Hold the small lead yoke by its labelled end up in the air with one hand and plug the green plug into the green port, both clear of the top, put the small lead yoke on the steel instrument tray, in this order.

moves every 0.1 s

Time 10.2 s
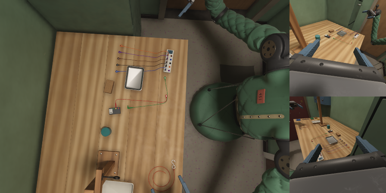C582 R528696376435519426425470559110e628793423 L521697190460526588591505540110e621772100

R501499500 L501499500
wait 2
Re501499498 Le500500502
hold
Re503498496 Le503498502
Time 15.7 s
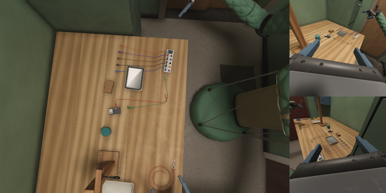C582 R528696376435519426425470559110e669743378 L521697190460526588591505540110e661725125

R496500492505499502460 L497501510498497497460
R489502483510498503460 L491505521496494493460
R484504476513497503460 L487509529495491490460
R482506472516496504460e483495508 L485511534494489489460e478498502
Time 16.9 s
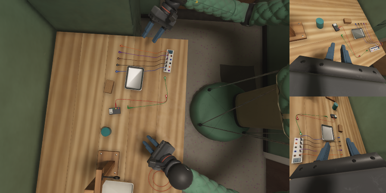C582 R504704340446556438425434506052e644737391 L501712233444566551556484582020e630735147

R481505469516491503500 L484511537494484492500
R481505469516491503500e458490505 L484511536494484492500
R481505468515491502500e456490501 L485510533495485493500
R481504467515490502500e454489499 L487509530495486494500
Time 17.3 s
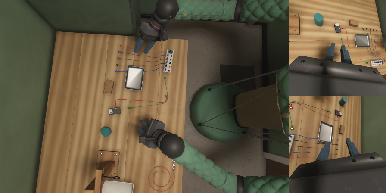C582 R495708327452568445428433480052e627733394 L494718248443576531533486593020e617740168

R481504468515489501500e453488497 L490507524496489496500e474498525
R481505468515489501500e453487495 L493505517497492497500e476492505
R481505467514488501500e453487492 L497502507e484493498
R481504467514488501500e454487489 Le493497499
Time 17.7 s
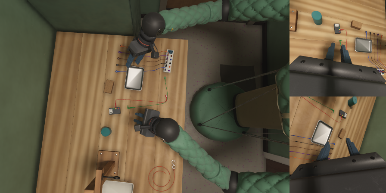C582 R485711313460579454435440453052e608727393 L491720255443579523523489597020e608738174

R481504467514488500500e453486486
R481505469513487500500e454485483
R481505469513487500500e456484481
R480505468513487499500e455483478
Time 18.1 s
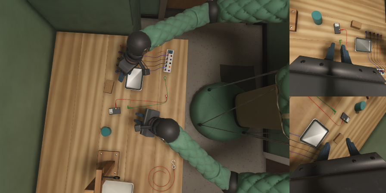C582 R476714299468588464446452431052e589721387 L491720255443579523524489597020e608738174

R480505467512486498500e456482475
R480505467512486498500e457482473
R481504467512486498500e458481471
R481505468511486498500e461480471
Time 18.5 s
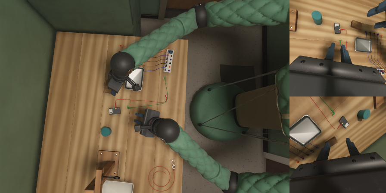C582 R468717287477594473459466415052e571713376 L491720255443579523524489597020e608738174

R480506467511485497500e462479467
R481507469511485497500e465479466
R482509470510485497500e467479465
R483512471509485496500e470480465
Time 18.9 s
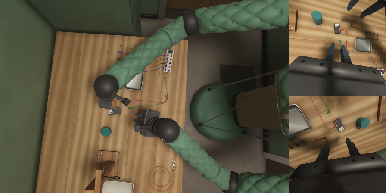C582 R459721274487598485479482404052e556704363 L491720255443579523524489597020e608738174

R484518474509485495500e473481464
R487523478509485495500e474476471
R493528486508486495500e478476482
R497531494506488496500
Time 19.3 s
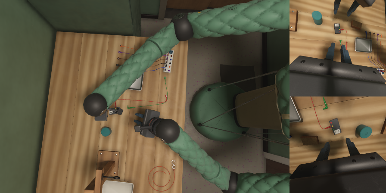C582 R453732264497600496501496400052e545695353 L491720254443579523524489597020e608738174

R500528500504492497500
R501521501 L501498501
R501511501500499500500
R501503500
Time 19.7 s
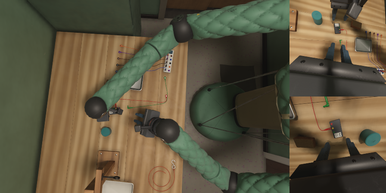C582 R453742264500600500508500400052e545695351 L491720255443579523524489597020e608738174

hold
hold
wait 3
R502497501 L502497501
hold
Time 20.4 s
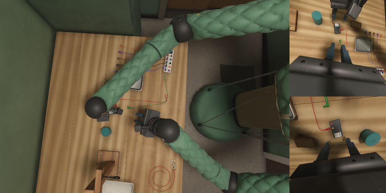C582 R453742264500600500508500400052e545695351 L491720255443579523524489597020e608738174

R502497501
hold
hold
R502504499
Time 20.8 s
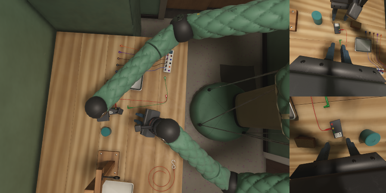C582 R453741264500600500508500400052e545695351 L491720255443579523524489597020e608738174

R503511498
R503516498500499500500
R503517499e503506489
R503517499
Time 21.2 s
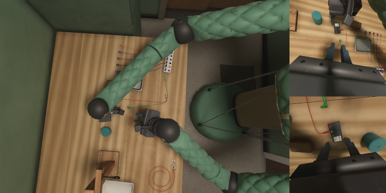C582 R454749263500600500509500400052e546697350 L491720255443579523524489597020e608738174

R503516499500499500500
R502511499
R501506500
hold
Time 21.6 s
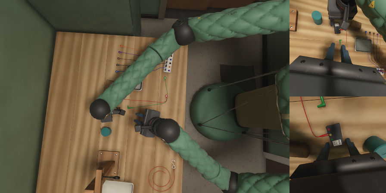C582 R454754263500600500510500401052e547698349 L491720255443579523524489597020e608738174

hold
R501498500500500501460
R501499500500500500460
R501499500500500500460
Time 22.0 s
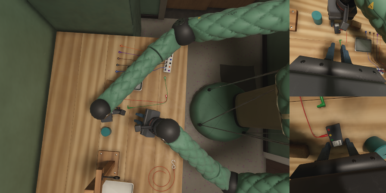C582 R454754263500600500510500401049e547699349 L491720255443579523524489597020e608738174

R501498500500500500460
R501498501500500500490
R501498501500500500490
R501498500500500500490
hold
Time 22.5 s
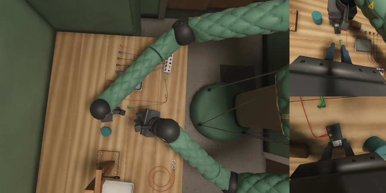C582 R454754263500600500510500401034e547698349 L491720255443579523524489597020e608738174

hold
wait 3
R501488500
R500478501500501501500
R498473502497506502500e497497500
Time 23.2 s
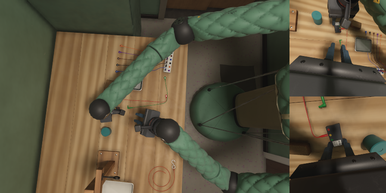C582 R454750263499600500509500400034e546697350 L491720255443579523524489597020e608738174

R496474503494511503500e501502502
R495477505492514503500e504504504
R494481506491515503500e505505505
R494483507490516503500e507508506
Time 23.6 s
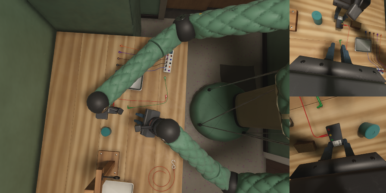C582 R451740265494599490490489401034e549699354 L491719255443579523524489597020e608738174

R495485508490516503500e508509506
R496485509490516503500e510509506
R497485511490516502500e511510507
R500488512489516501500
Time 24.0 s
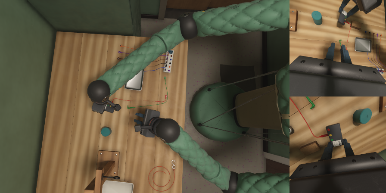C582 R449734269486596477468474409034e554704359 L491720255443579523524489597020e608738174

R501489513489516501500
R501491514489515501500
R502493516489514500500 L500500501500499500500e494497500
R503495517488515499500 L497504507499496498500e481488490
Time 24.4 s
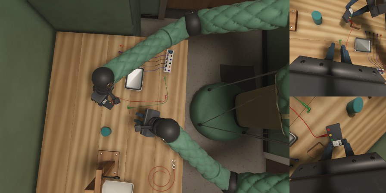C582 R449731275479591465448460424034e562710365 L491720255443579523523489597020e608738173

R503497517487515499500 L493508514498493497500e464476479
R504499516487514499500 L489511520497489497500e449465474
R505500517488514498500 L487516522496487496500e442459480
R505500517487514497500 L487521520495486496500e445459489
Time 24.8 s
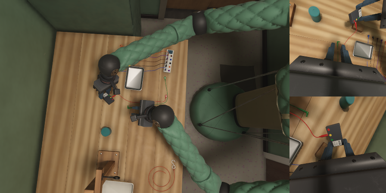C582 R451731283472584454433449447034e572717370 L486726263444582510508493599020e589724164

R505501516487513497500 L490525515495486497500e455466498
R507502515487513497500 L493526507496488497500e467475501
R507502515486513497500 L495526501497490498500e477481501
R507502515486512496500e523517495 L497522498e483484497
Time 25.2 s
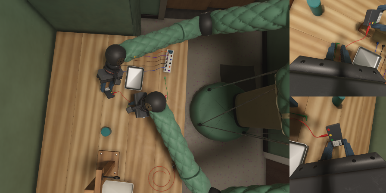C582 R453732290466575444422444472034e583724371 L482738267447585494489499599020e574713163

R507503514486511496500 L498517498500498499500e487485494
R507505513487511496500 L499509498e492491497
R507505512487510496500
R506504509489508496500
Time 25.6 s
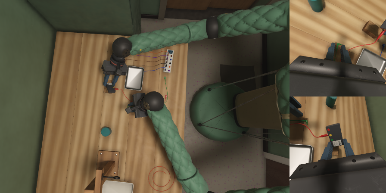C582 R456734296461565435416446497034e593731370 L482743267448585493487500599020e571709161

R505502507492505497500
R503500503496503499500
hold
hold
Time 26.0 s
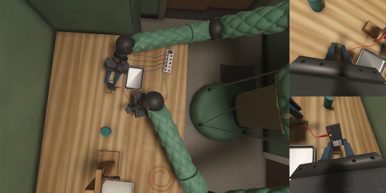C582 R457736298459561433415448505034e597733369 L482743267448585493487500599020e571709161

hold
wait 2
R501497498
R501497497 L501498498
hold
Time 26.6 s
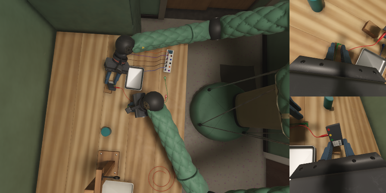C582 R457735298459561433415448505034e597733369 L482742267448585493487500599020e571709161

hold
hold
L502501500500500497495e491491500
L502504500501500492500e484483498
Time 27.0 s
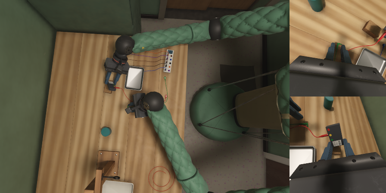C582 R457735297459561433415448505034e597733369 L482743267449586493487500599020e570708160

L502506500502500488500e486487502
L503508500502500486500
R501498499 L504510500502501484500
L503509500502501483500
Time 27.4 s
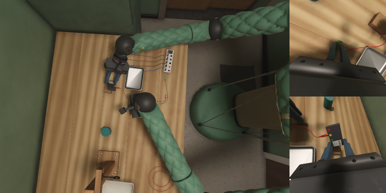C582 R457735297459561433414448505034e597733369 L482747267468595496487500599015e566704162

L503509500502500483500
L503509499502500484500
L502509499503500486500
L502509499502500488500
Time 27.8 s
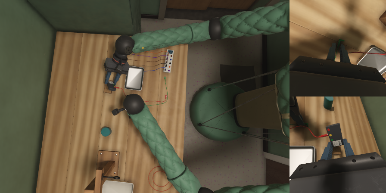C582 R457735297459561433415448505034e597733369 L483751267489599498488500599015e564704167

L502509499501500492500
L501506500500500496500
L502502500
hold
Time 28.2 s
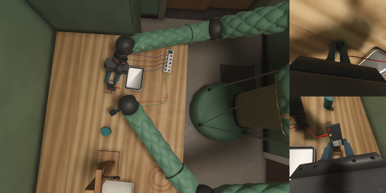C582 R457735297459561433415448505034e597733369 L483754267499600500488500599015e563705169

L501502500
hold
L501502500500500500500
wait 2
L501501500
L501500500500500500485
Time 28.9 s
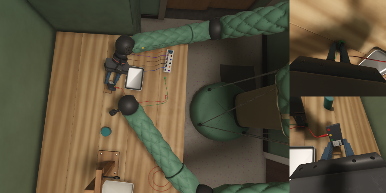C582 R457735297459561433415448505034e597733369 L483754267500600500488500599015e563705169

hold
hold
L501500499500500501500
hold
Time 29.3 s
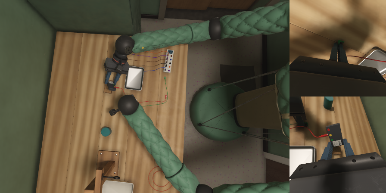C582 R457735297459561433415448505034e597733369 L483754267500600500488500599005e563705169

hold
hold
L501500499
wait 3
L501493498501498501500
L501487498503496501500
